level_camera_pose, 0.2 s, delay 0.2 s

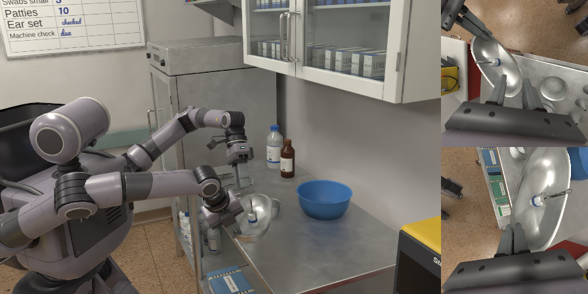R 6 564 929, 30 88 36, 89 -40 24, 7. L 40 510 1105, 8 85 -52, -28 52 81, 34. Camera 1558, -2 33 94, 100 6 0
R501641482530588536589460524007 L510627526508585448472552581034

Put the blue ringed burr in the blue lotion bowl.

R501641482530588536588460524006 L510625523515585450500550586034
